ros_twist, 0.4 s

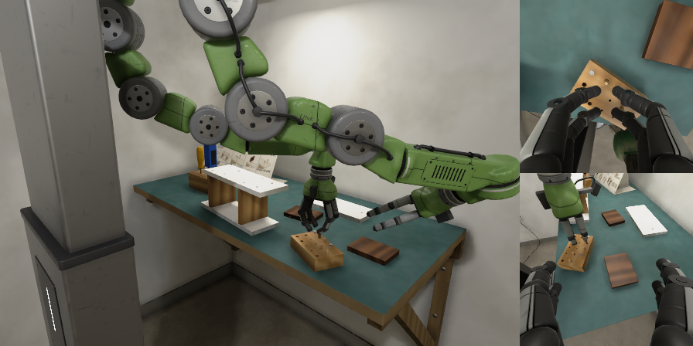R 530 -328 169, 18 78 -60, 97 -23 0, 126, tips 18 -79 144, 18 79 144, -18 79 144, -18 -79 144. L 478 -129 83, -1 1 -100, 17 -99 -1, 15, tips 19 15 147, 18 -16 147, -18 -16 146, -18 16 147. Base. Camera -263 -646 503, 67 69 -28, 72 -70 0

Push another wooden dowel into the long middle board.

right_twist: {linear: {x: 0.000, y: 0.000, z: 0.000}, angular: {x: 0.00, y: 0.00, z: 0.00}}
right_gripper: {position: 0.126}
right_thumb: {thumb_x: 0.000, thumb_y: 0.000, thumb_z: 0.000}
right_index: {index_x: 0.000, index_y: 0.000, index_z: 0.000}
right_middle: {middle_x: 0.000, middle_y: 0.000, middle_z: 0.000}
right_ring: {ring_x: 0.000, ring_y: 0.000, ring_z: 0.000}
left_twist: {linear: {x: 0.000, y: -0.003, z: -0.010}, angular: {x: 0.01, y: 0.00, z: -0.01}}
left_gripper: {position: 0.016}
left_thumb: {thumb_x: 0.000, thumb_y: 0.000, thumb_z: 0.000}
left_index: {index_x: 0.000, index_y: 0.000, index_z: 0.000}
left_middle: {middle_x: 0.000, middle_y: 0.000, middle_z: 0.000}
left_ring: {ring_x: 0.000, ring_y: 0.000, ring_z: 0.000}
cmd_vel: {linear: {x: 0.000, y: 0.000}, angular: {z: 0.000}}
